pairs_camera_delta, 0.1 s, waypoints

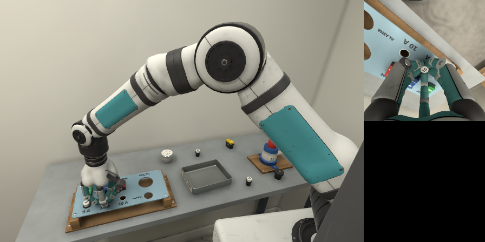R -249 248 653, -2 89 46, -100 -1 -2, 17, tips 0 -16 147, 15 -6 147, 11 13 147, -10 14 147, -15 -6 147. Base. Camera 590, 2 -89 -46

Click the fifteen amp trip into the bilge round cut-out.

position x=+0 y=+0 z=+0 grip=+14 thumb thumb_x=+0 thumb_y=-7 thumb_z=+0 index index_x=+7 index_y=-1 index_z=+0 middle middle_x=+3 middle_y=+5 middle_z=-1 ring ring_x=-4 ring_y=+5 ring_z=-1 little little_x=-7 little_y=-1 little_z=+0 | base forward=+0 left=+0 turn_left=+0.0
